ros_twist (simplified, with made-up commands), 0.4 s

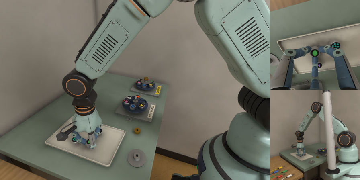R 446 200 28, 0 0 -100, 86 -51 0, 24, tips 0 -20 146, 17 10 146, -18 10 146. Base. Camera 171 424 456, 38 -77 -51, -88 -47 7

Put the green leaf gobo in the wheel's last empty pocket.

twist: {linear: {x: -0.016, y: -0.084, z: 0.180}, angular: {x: 0.00, y: -0.01, z: 0.60}}
gripper: {position: 0.009}
thumb: {thumb_x: 0.000, thumb_y: 0.000, thumb_z: 0.000}
index: {index_x: 0.003, index_y: -0.002, index_z: 0.000}
middle: {middle_x: 0.000, middle_y: 0.000, middle_z: 0.000}
cmd_vel: {linear: {x: 0.000, y: 0.000}, angular: {z: 0.000}}
